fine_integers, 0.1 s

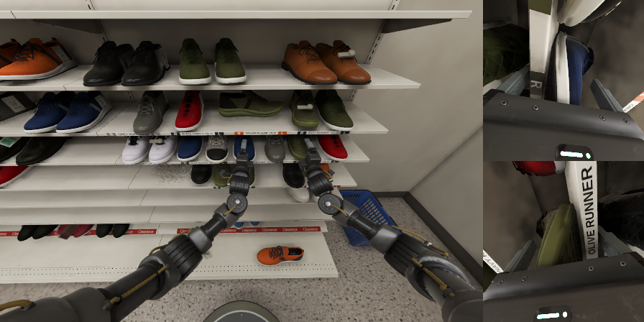R 745 -303 889, 100 2 2, 2 0 -100, 110. L 742 -15 888, 99 -11 4, -3 1 100, 109. Base. Head 0 42. Camera 134 0 1374, 74 0 -67, 0 -100 0
74512,-30268,88904,-12054,11777,-11995,11000,74153,-1545,88800,12299,11053,11414,10939,0,0,0,-15,7329

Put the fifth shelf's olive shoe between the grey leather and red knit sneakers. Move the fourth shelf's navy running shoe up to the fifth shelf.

74640,-30348,88931,-12171,11914,-11920,11000,74341,-1346,88935,12474,11185,11326,10939,2,1,2,-1,7326
